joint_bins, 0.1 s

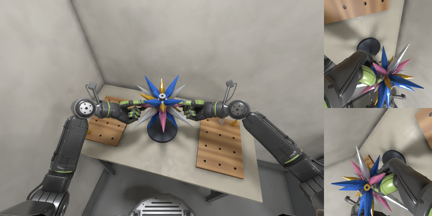R joints 24 42 -36 102 87 -46 106, 484 -72 946, 12 99 10, 42 4 -91, 13, tips 15 26 124, 16 62 125, 7 45 62, -11 43 56, -22 42 51. L joints 13 19 -9 109 64 -78 124, 476 73 950, 28 -96 4, -17 0 99, 10, tips 17 -30 124, 15 -64 125, 7 -45 62, -10 -43 56, -22 -42 51. Torso joints 455. Base. Head 0 52. Camera 97 -1 1417, 62 0 -79, 0 -100 0

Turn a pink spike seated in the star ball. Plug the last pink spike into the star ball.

137 122 127 112 140 112 110 0 128 128 128 128 128 128 128 128 128 128 128 128 128 128 128 119 124 128 140 113 133 142 0 128 128 128 128 128 128 128 128 128 128 128 128 128 128 128 128 128 128 128 128 128
